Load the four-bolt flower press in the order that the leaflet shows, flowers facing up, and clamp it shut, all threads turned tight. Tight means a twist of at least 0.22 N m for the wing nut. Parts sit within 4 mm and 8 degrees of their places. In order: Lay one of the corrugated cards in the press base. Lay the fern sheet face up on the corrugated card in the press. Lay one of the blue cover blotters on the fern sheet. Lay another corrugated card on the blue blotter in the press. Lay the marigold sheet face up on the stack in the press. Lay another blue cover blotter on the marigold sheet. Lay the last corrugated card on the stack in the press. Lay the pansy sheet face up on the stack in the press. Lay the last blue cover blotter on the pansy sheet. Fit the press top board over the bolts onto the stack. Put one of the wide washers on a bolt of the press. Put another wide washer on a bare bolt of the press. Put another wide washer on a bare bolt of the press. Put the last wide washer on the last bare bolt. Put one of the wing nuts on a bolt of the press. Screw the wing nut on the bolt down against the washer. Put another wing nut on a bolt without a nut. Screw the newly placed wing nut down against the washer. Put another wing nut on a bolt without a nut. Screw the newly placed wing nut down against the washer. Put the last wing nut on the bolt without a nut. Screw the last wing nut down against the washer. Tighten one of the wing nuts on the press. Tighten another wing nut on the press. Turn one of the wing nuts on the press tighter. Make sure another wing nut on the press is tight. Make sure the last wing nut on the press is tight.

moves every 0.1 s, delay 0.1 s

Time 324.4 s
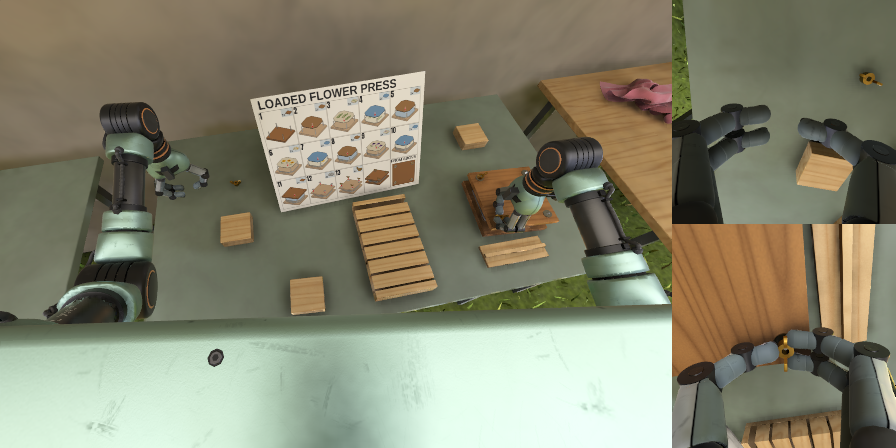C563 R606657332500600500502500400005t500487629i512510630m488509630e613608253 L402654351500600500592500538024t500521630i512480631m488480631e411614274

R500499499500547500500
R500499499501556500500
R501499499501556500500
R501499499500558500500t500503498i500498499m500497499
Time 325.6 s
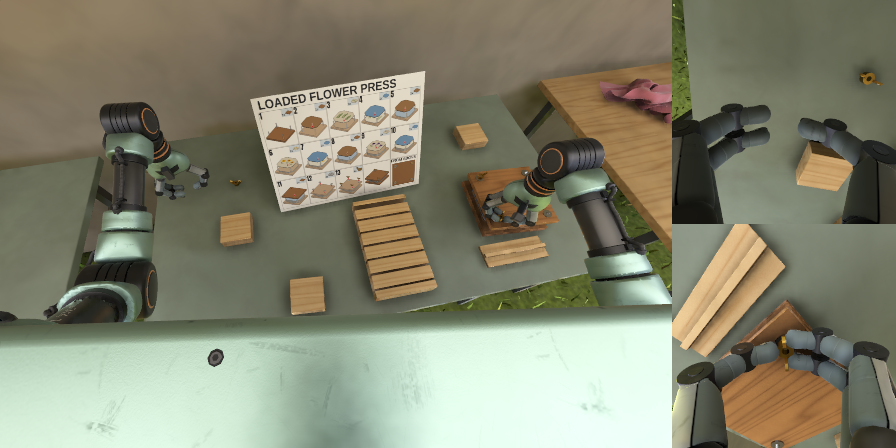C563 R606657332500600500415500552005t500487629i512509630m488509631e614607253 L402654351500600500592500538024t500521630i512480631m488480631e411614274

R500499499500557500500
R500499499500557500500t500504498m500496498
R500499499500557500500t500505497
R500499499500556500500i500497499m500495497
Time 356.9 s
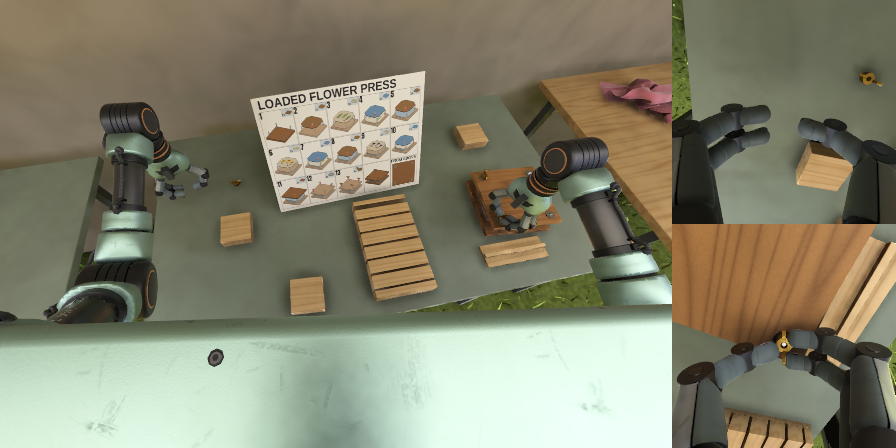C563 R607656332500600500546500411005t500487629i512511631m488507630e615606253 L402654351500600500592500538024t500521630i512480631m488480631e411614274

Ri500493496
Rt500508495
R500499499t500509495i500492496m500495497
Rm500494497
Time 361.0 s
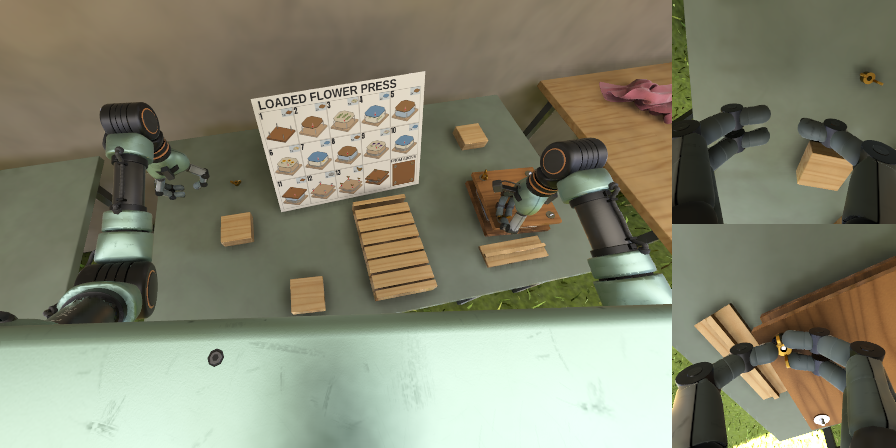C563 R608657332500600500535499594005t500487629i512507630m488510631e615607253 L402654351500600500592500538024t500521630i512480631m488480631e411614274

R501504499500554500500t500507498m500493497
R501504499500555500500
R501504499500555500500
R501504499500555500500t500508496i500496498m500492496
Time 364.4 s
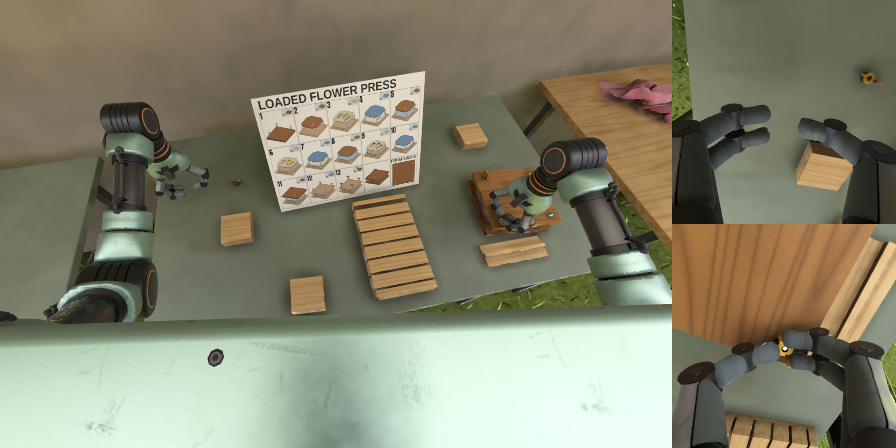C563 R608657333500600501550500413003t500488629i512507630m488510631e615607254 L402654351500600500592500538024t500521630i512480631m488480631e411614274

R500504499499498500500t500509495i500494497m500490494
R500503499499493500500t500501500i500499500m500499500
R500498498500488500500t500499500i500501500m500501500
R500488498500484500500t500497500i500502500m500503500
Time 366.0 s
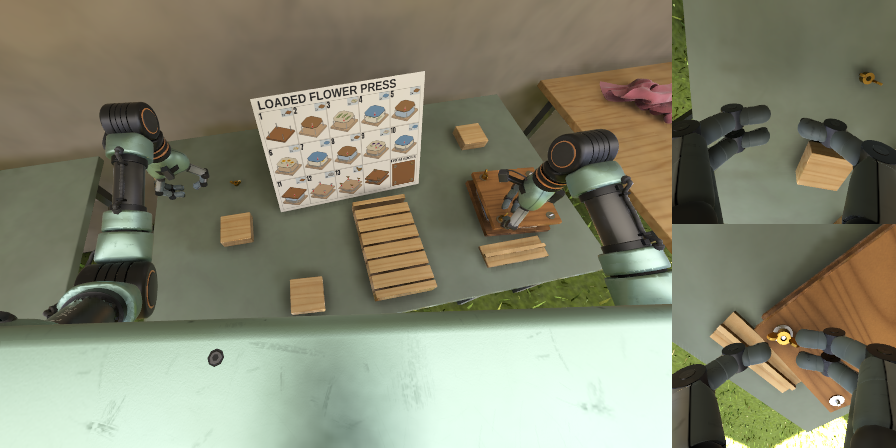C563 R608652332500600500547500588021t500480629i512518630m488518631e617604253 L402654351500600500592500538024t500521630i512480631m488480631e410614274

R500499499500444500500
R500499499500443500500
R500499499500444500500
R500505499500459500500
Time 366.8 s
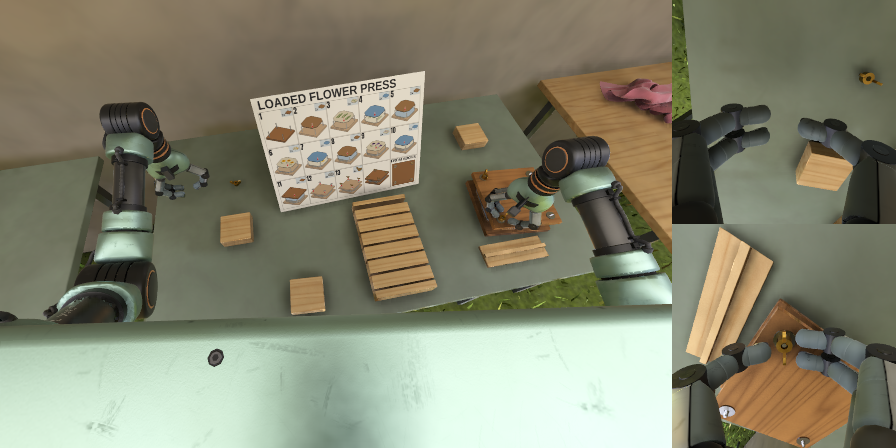C563 R608656332500600500431500572021t500480629i512518630m488518631e615606253 L402654351500600500592500538024t500521630i512480631m488480631e410614274

R500499498t500503500i500499500m500498500
R500499498500501500500t500506500i500495500m500495500
R500499499500502500500
Ri500495500m500495500
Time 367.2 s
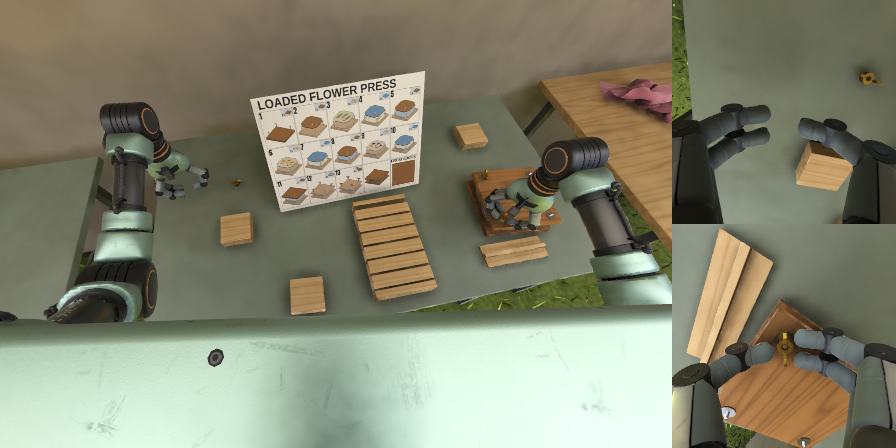C563 R608656332500600500431500572017t500483629i512517630m488517631e615606253 L402654351500600500592500538024t500521630i512480631m488480631e411614274

R500499499500501500500t500503500i500495500m500495500
R500499499500502500500i500495500m500495500
Rt500503500i500495500m500495500
R499499499501504500500t500503500i500495500m500495500
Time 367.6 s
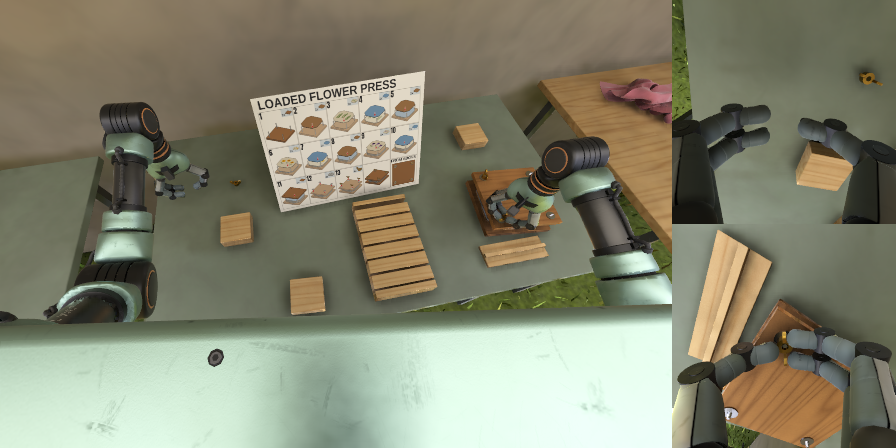C563 R608656332500600500433500574007t500487629i512511631m488511631e615606253 L402654351500600500592500538024t500521630i512480631m488480631e411614274

R499502499501516500500t500499500i500495500m500499500
R500506499500528500500t500502498i500497498m500497498
R500506499500534500500t500504498i500497498m500496497
R501505499500533500500t500504499i500500499
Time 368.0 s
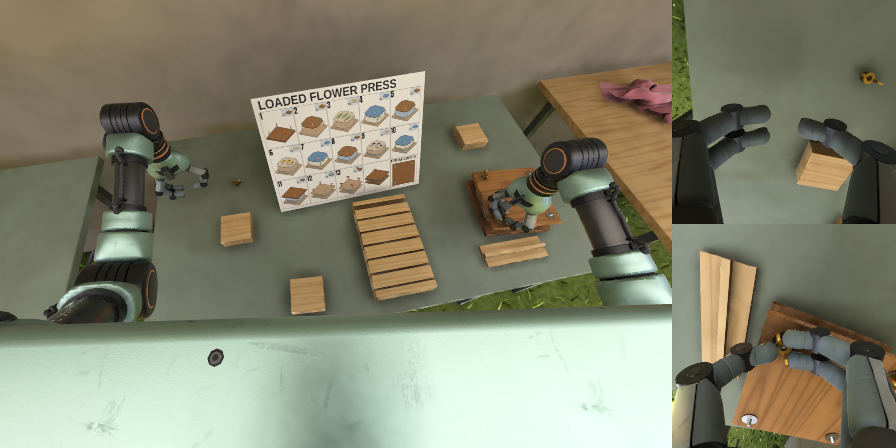C563 R608657332500600501451500587005t500486629i512507631m488510631e615606253 L402654351500600500592500538024t500521630i512480631m488480631e411614274

R501505499500522501500
Rt500505499i500501501m500492497
hold
Rt500506498m500491496
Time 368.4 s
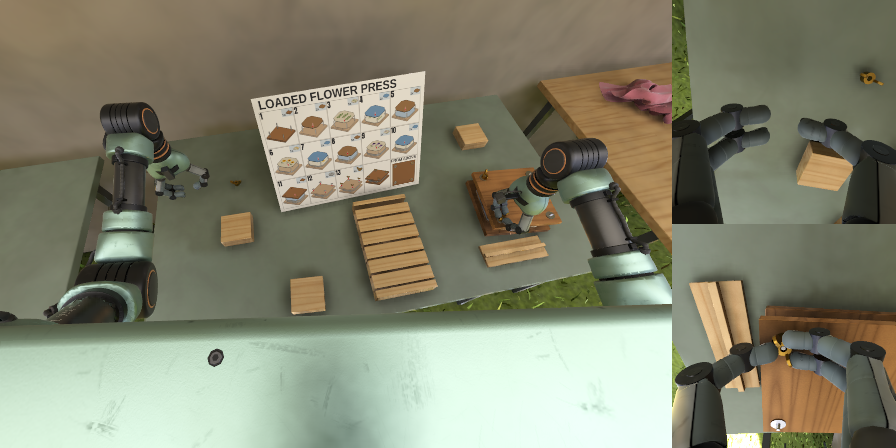C563 R608657333500600501480499598006t500486628i512507630m488512631e615606253 L402654351500600500592500538024t500521630i512480631m488480631e411614274

Ri500499500m500490496
R501504499
R501504499500503500500
R500505499500513500500t500507498i500498499m500489496
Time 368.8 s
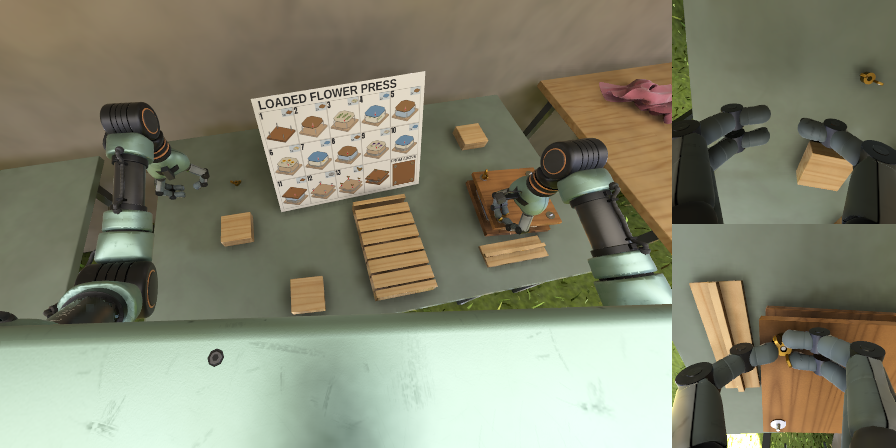C563 R608657333500600501481499598006t500486628i512507630m488512631e615606253 L402654351500600500592500538024t500521630i512480631m488480631e411614274

R499506498500523500500
R499506499500520501500t500508497i500497499m500488495
R499506499
hold
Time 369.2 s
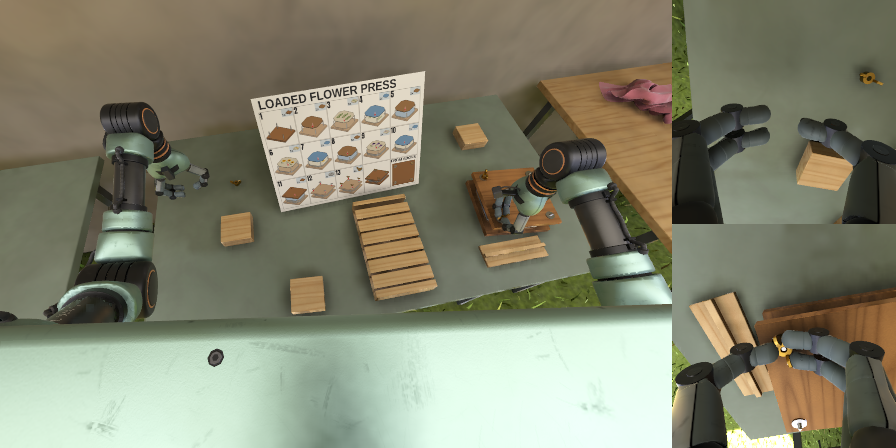C563 R608657333500600501504499600005t500487628i512506630m488512631e615607254 L402654351500600500592500538024t500521630i512480631m488480631e411614275

Rt500509496i500497498m500487493
hold
Rt500510496m500486493
hold
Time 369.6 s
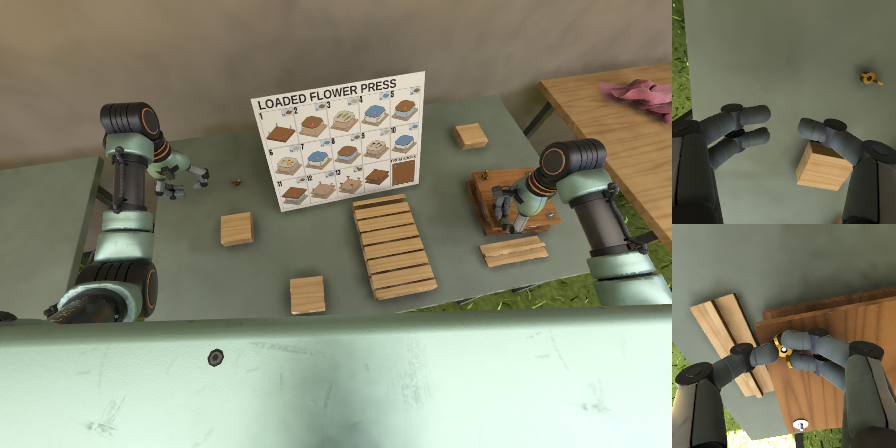C563 R608657333500600501504499600005t500487628i512506629m488511630e615607254 L402654351500600500592500538024t500521630i512480631m488480631e411614275

R499506499500511500500t500511495i500496498
R499506499500526500500
R499506499500527501500t500512495m500484492
R500506499
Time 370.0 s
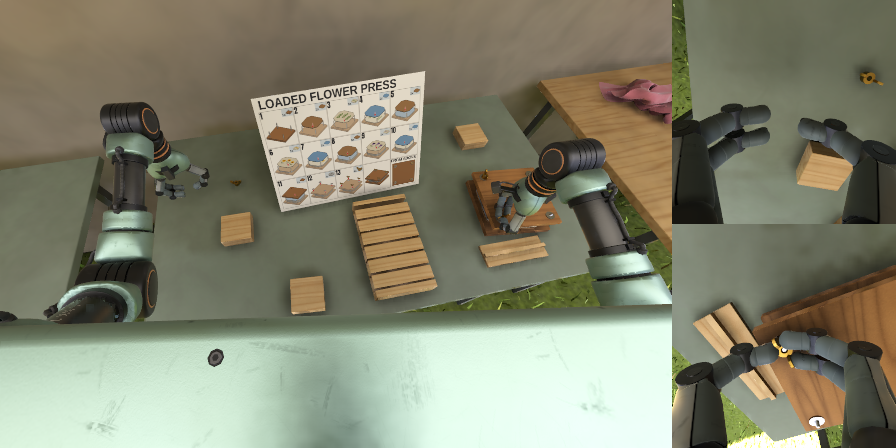C563 R607657333500600501526499597005t500487628i512503628m488514631e615607254 L402654351500600500592500538024t500521630i512480631m488480631e411614275

Ri500496497m500481491
hold
Rt500513494i500496497m500483491
R501506499t500506497i500498499m500490496
R501505499t500499500i500501500m500499500
R501504499500503500500t500498500i500502500m500501500
Rt500497500i500504500m500502500
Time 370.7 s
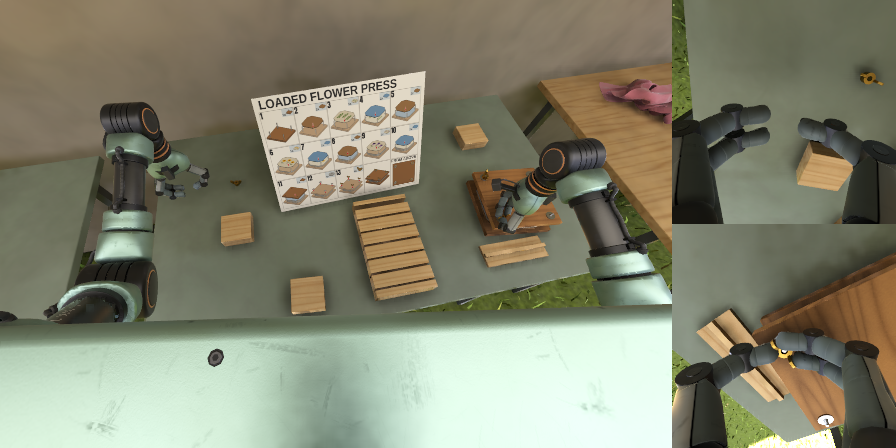C563 R607657333500600501531499595004t500487628i512502627m488515631e615607254 L402654351500600500592500538024t500521630i512480631m488480631e411614275

R500496498500499500500t500496500i500505500m500503500
R500485498500495500500t500492503i500513502m500507500
R500477498500492500500t500494501i500514502m500507499
R500475499500491501500t500497501i500512503m500503499
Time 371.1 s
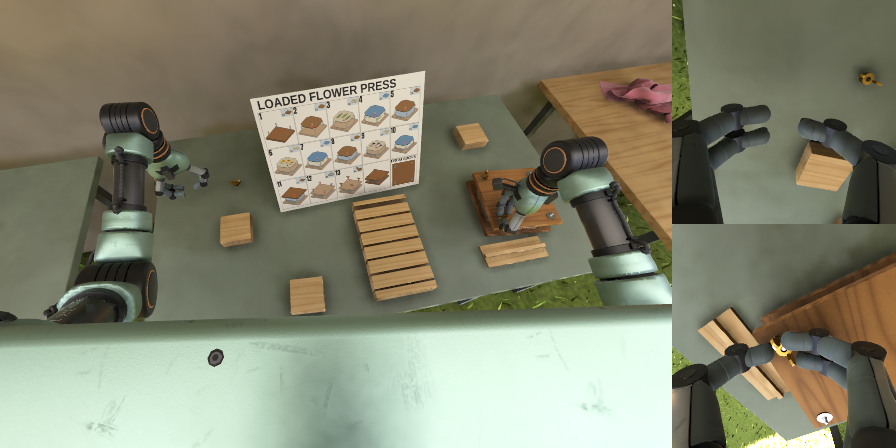C563 R607655332500600500529500596014t500481628i512508627m488519631e615606253 L402654351500600500592500538024t500521630i512480631m488480631e410614274

R500481499500494500500m500499500
R500492499500497500500m500498500
R500498499m500498500
hold
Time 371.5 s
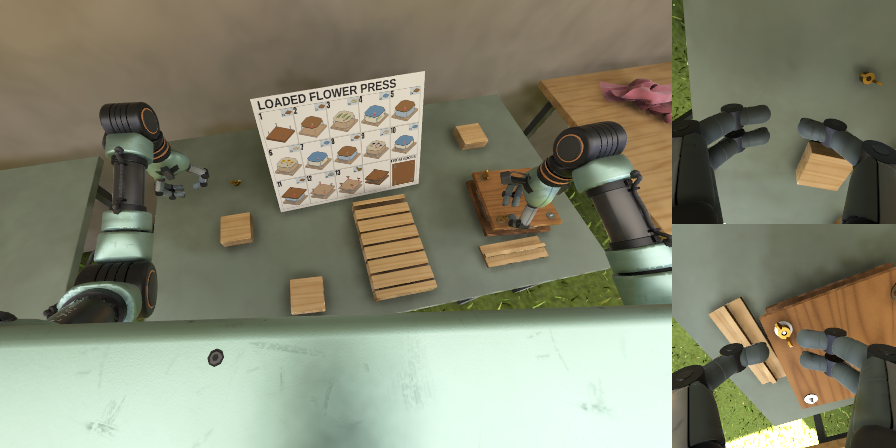C563 R607648332500600500521500598025t500478629i512519630m488521631e619602254 L402654351500600500592500538024t500521630i512480631m488480631e410614274

hold
R500490499 L520505514500511500500
R500482500500501500500 L541511530500521500500
R501487500 L551514537500526500500
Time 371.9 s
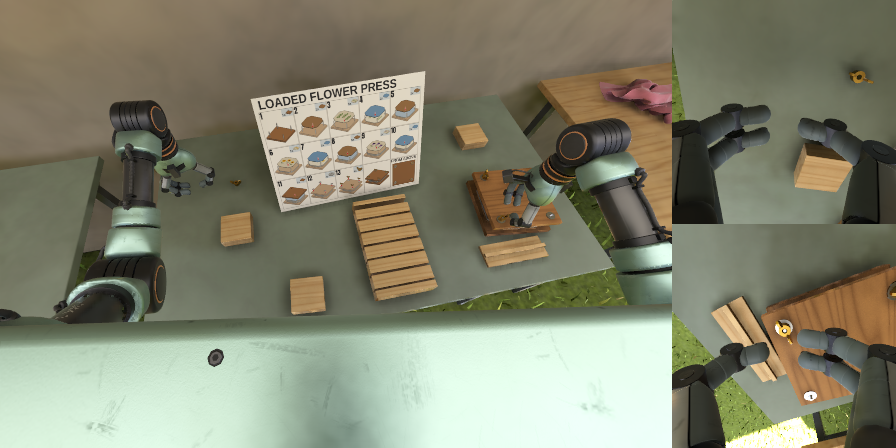C563 R608645332500600500520500598024t500478629i512519630m488520631e620601255 L408656355501600500596500528024t500521630i512480631m488480631e414614276

R501495500 L547513535501525500500
L528506520501515500500
L509501505
hold
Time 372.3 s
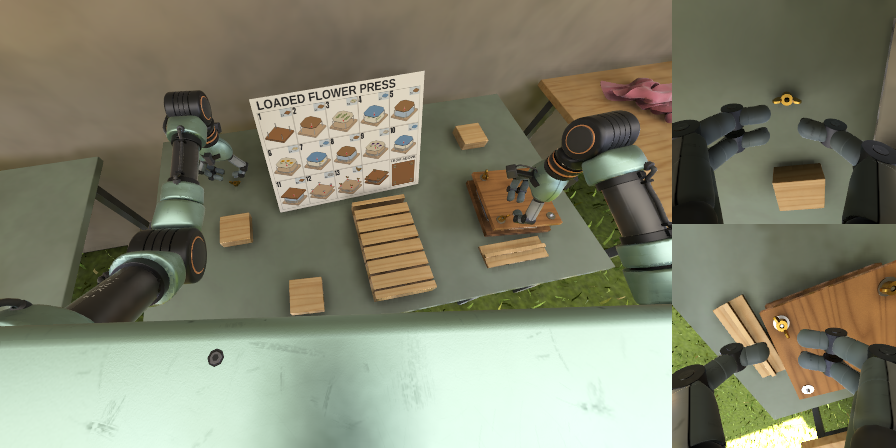C563 R607643332500600500521500598024t500478629i512519630m488520631e620600254 L423660367500600500600500500024t500521630i512480631m488480631e429610287

hold
hold
hold
R500500499 L500500500
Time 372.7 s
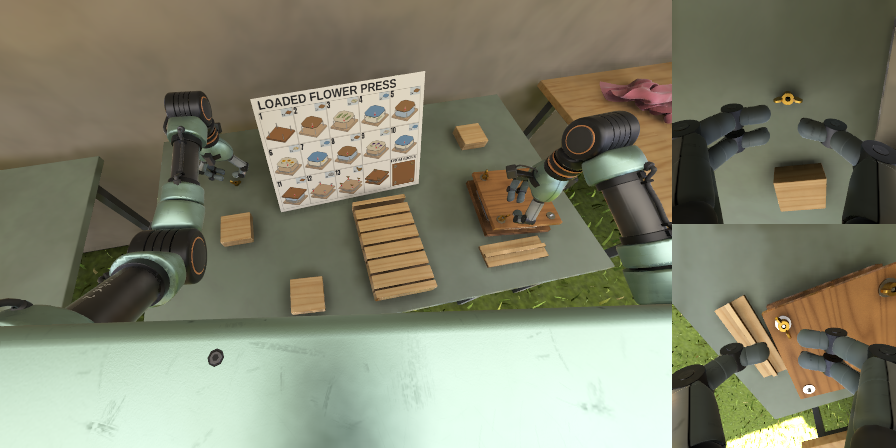C563 R607643332500600500521500598024t500478629i512519630m488520631e620600255 L423660367500600500600500500024t500521630i512480631m488480631e430610288

R500500499 L499500500
hold
R499499499
hold
hold
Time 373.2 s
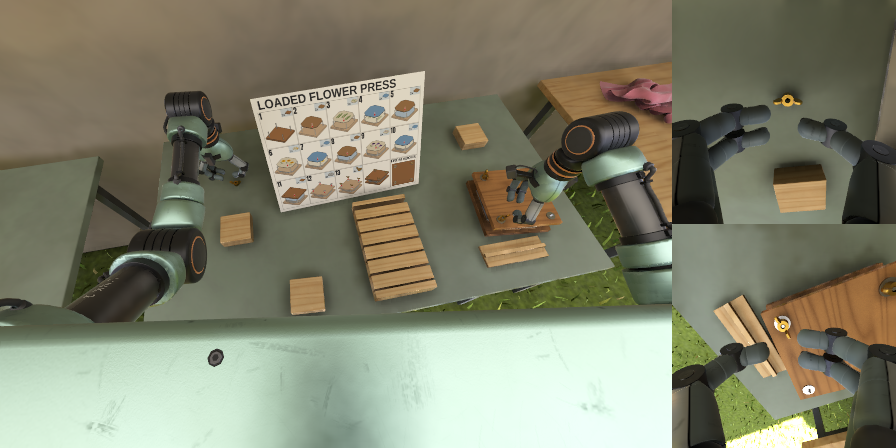C563 R607643332500600500521500598024t500478629i512519630m488520631e620600255 L423660367500600500600500501024t500521630i512480631m488480631e430610288

L500499499500518500500
L500499500500535500500
L500500500500541500500
L500500500500543500500
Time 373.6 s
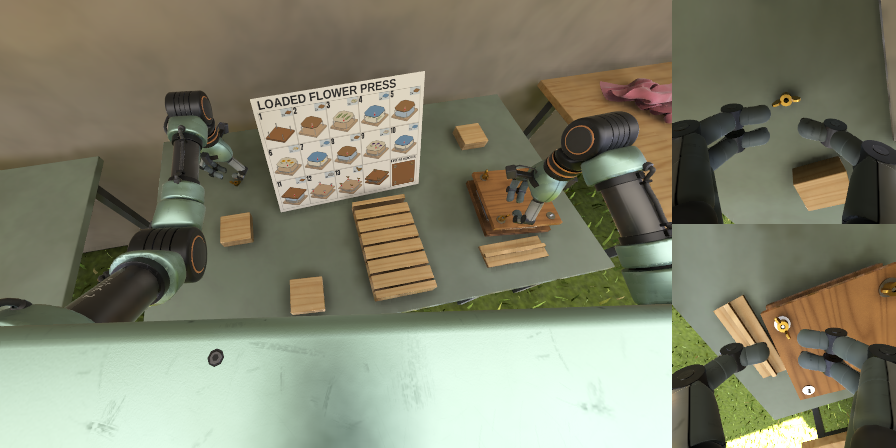C563 R607643332500600500521500598024t500478629i512519630m488520631e620600255 L423660367500600500595500468024t500521630i512480631m488480631e430610288

L501499501500543500500
L501499501501543500500
L501500500501542500500
L500502500500542500500
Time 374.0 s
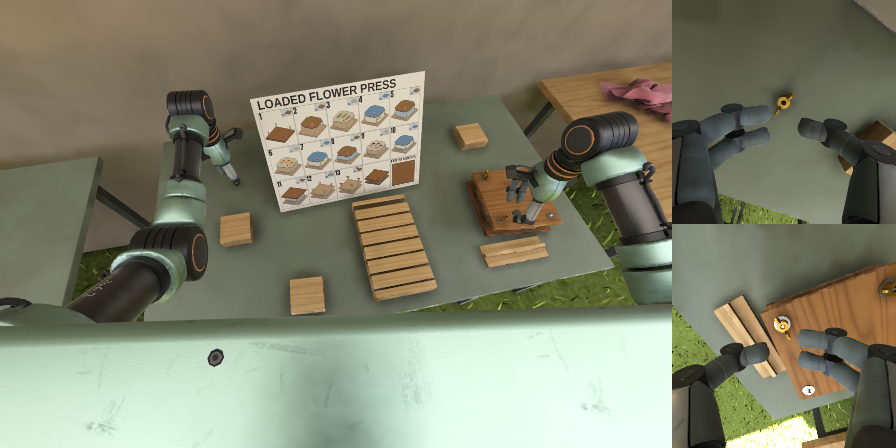C563 R607643332500600500521500598024t500478629i512519630m488520631e620600255 L423660368500600500563500423024t500521630i512480631m488480631e430609289

L500505500500540500500
L500510500500534500500
L500519499500521500500
L500524500
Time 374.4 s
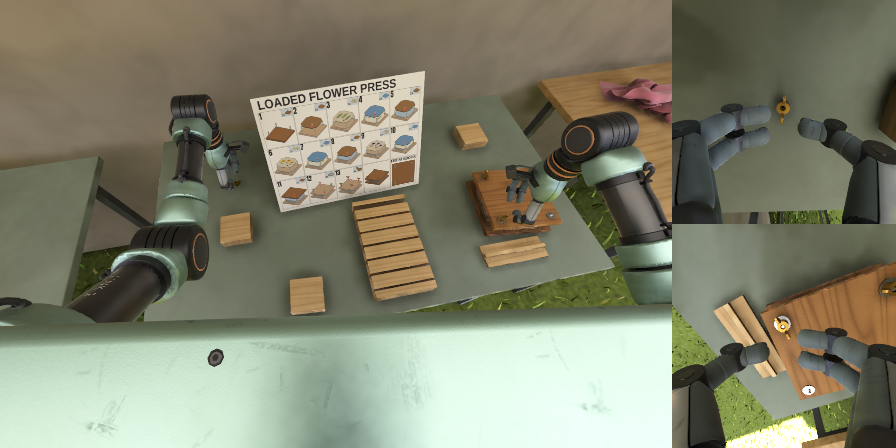C563 R607643332500600500521500598024t500478629i512519630m488520631e620600255 L424663368500600500510500401024t500521630i512480631m488480631e431609289

L500521499
L500514499
L499506498
L499501498
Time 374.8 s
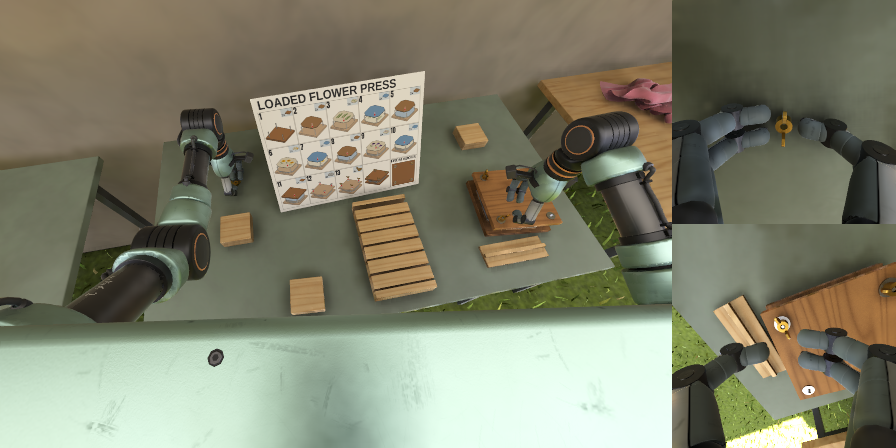C563 R607643332500600500521500598024t500478629i512519630m488520631e620600255 L424672369500600500504500400024t500521629i512481630m488480630e431609289

hold
Li500499500
Lt500496500i500504500m500504500
Lt500495500i500505500m500505500
hold
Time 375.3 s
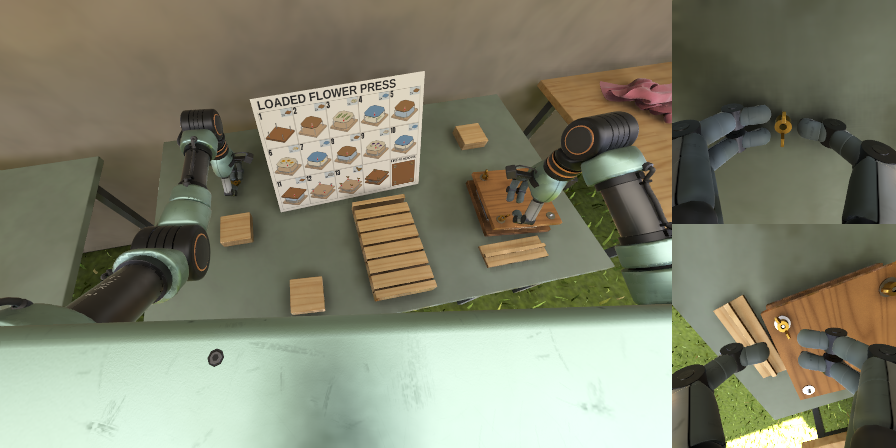C563 R607643332500600500521500598024t500478629i512519630m488520631e620600255 L424672369500600500504500400020t500519629i512482630m488481630e431609289

Lt500497500i500505500m500505500
Lt500498500i500505500m500505500
Lt500497500
Lt500497500i500505500m500505500
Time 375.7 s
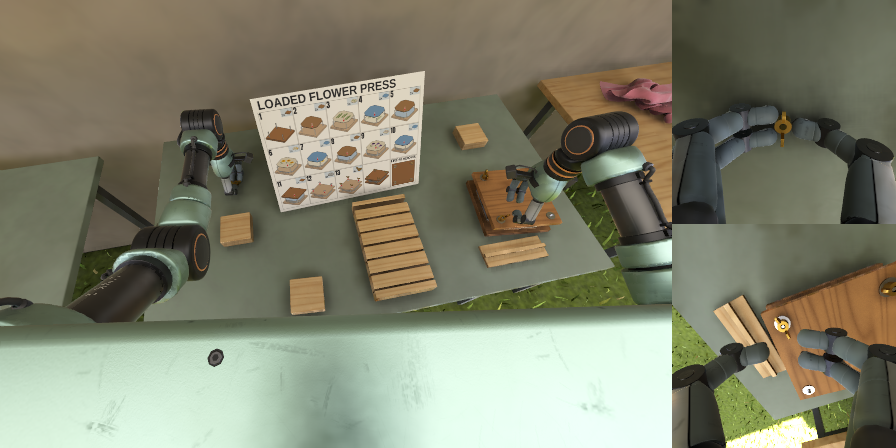C563 R607643332500600500521500598024t500478629i512519630m488520631e620600255 L424672369500600500504500400011t500515629i512488630m488487630e431609289

Lt500496500i500504500m500504500
Lt500502500i500499500m500504500
Lt500500499i500500499m500500499
Lt500498499i500502499m500501499
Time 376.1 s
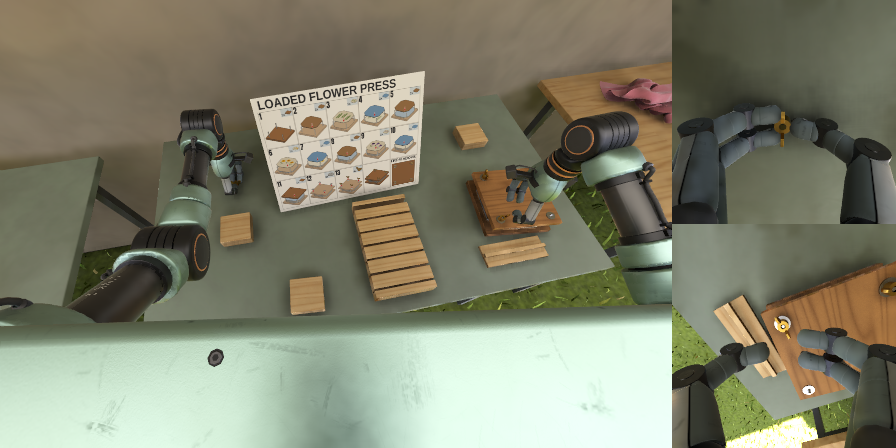C563 R607643332500600500521500598024t500478629i512519630m488520631e620600255 L424672369500600500504500400007t500514629i512490631m488490631e431609289

Lt500495498i500504499m500502499
Li500504499
Lt500495498m500503499
Li500504498
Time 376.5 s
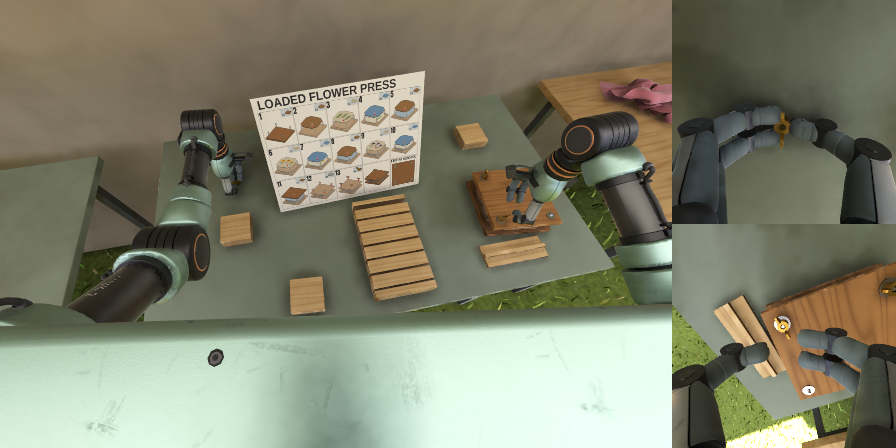C563 R607643332500600500521500598024t500478629i512519630m488520631e620600255 L424672368500600500504500400006t500513629i512490630m488490630e431609289

hold
Lm500504498
L500499499
L500494499
L500487499500499500500
L500479496502491500500
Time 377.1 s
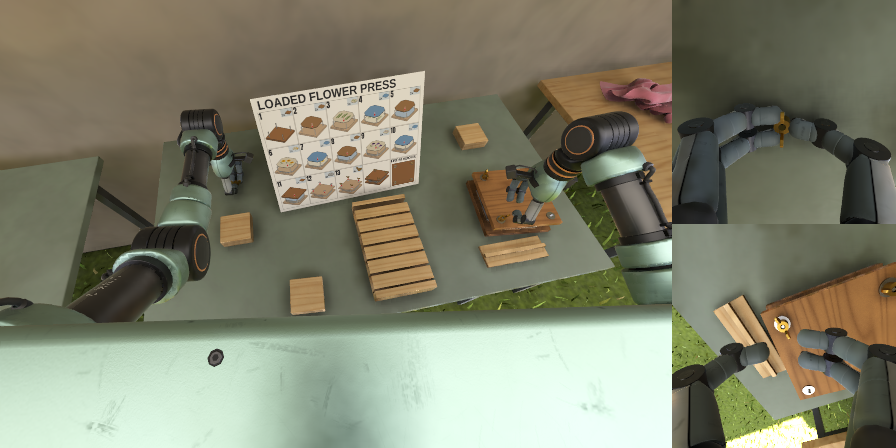C563 R607643332500600500521500598024t500478629i512519630m488520631e620600255 L424672368500600500504500400005t500513629i512490630m488491630e431610289

L502475492504481500500
L504477486506470499500
L506482483509461497500
L506485482510456496500
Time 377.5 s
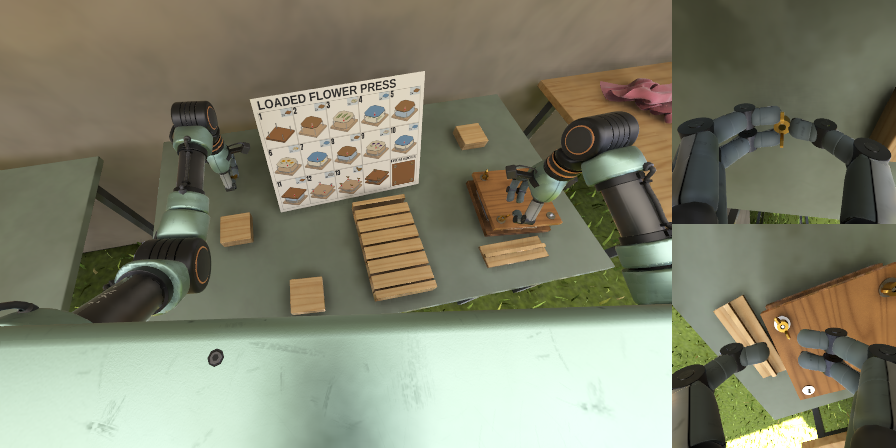C563 R607643332500600500521500598024t500478629i512519630m488520631e620600255 L425663366500600504525504403005t500513629i512490630m488491630e431614283

L506485481509454494500
L506486482509456492500
L506486482510455491500
L506485482510456489500
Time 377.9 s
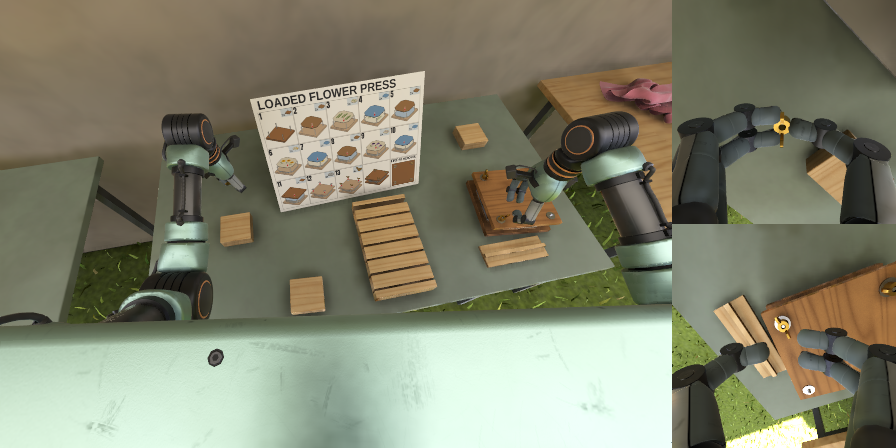C563 R607643332500600500521500598024t500478629i512519630m488520631e620600255 L428656358499598520583512446005t500513629i512490630m488491630e431622270

L506485482509457488500
L506485482509457486500
L507485482510457484500
L506486482510458483500
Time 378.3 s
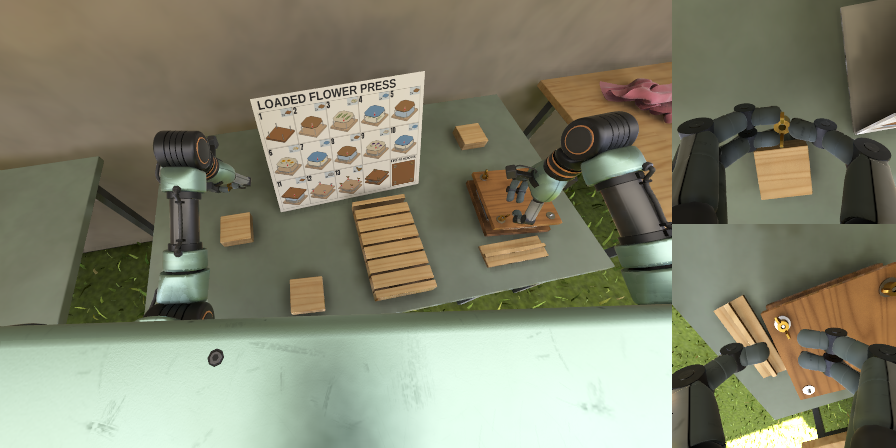C563 R607643332500600500521500598024t500478629i512519630m488520631e620600255 L431650351499594534599498510005t500513629i512490630m488491630e433626258

L506486481510458482500
L506486482510459480500
L506485482510460479500
L506486482510462478500
